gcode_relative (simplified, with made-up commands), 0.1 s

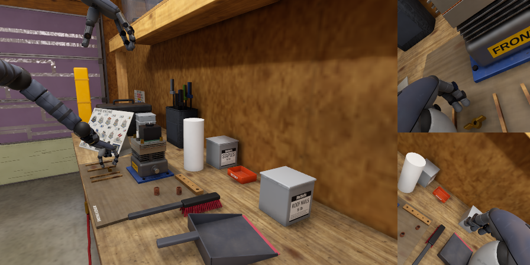R 435 73 573, 0 0 -100, 100 0 0, 96, tips 15 -12 123, 21 106 124, 4 106 125, -13 107 122, -28 104 102. L 485 534 54, 0 0 -100, -97 -26 0, 44, tips 14 -18 124, 24 -77 126, 6 -76 125, -10 -40 66, -22 -39 60. Base. Camera 290 -642 482, 52 82 -23, 85 -53 1

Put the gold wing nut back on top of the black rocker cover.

T2 G91 G1 X1.4 Y0.7 Z-3.0 A0.0 B0.0 C0.0 S33.8
